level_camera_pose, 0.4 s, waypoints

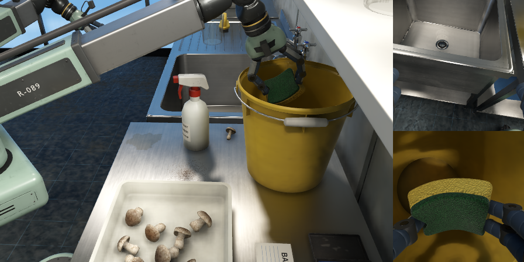R 197 373 786, 45 89 6, 89 -44 -11, 66, tips 0 -46 146, 12 37 147, -12 36 146. L -339 432 1297, 75 66 -3, 3 -7 -100, 126, tips 0 75 145, 12 -74 147, -12 -74 147. Camera 1535, -1 54 84, 100 3 0
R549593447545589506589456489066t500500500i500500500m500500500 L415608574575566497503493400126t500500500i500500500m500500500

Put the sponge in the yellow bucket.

R553618446536593506592466480051t500505500i500496500m500498500
